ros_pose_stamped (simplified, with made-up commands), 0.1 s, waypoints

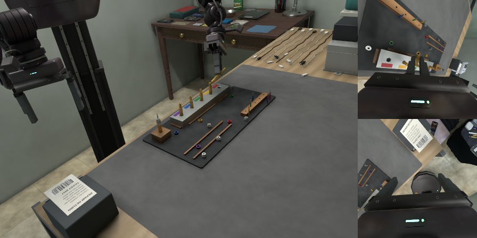R 460 -53 221, 16 7 -99, -16 -98 -10, 110. L 275 468 123, 58 -25 -78, 59 -53 61, 10. Base. Camera 1133 91 539, -82 20 -54, 31 94 -13
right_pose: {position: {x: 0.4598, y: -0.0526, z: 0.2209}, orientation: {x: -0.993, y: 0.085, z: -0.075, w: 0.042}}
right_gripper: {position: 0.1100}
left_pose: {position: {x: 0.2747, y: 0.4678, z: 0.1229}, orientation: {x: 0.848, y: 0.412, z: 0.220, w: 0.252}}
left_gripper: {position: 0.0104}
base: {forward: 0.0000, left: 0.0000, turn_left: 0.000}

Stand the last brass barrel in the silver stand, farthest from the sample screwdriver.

right_pose: {position: {x: 0.4599, y: -0.0530, z: 0.2209}, orientation: {x: -0.993, y: 0.083, z: -0.070, w: 0.037}}
left_pose: {position: {x: 0.2664, y: 0.4703, z: 0.1256}, orientation: {x: 0.861, y: 0.379, z: 0.242, w: 0.237}}
left_gripper: {position: 0.0000}
base: {forward: -0.0001, left: -0.0002, turn_left: 0.000}
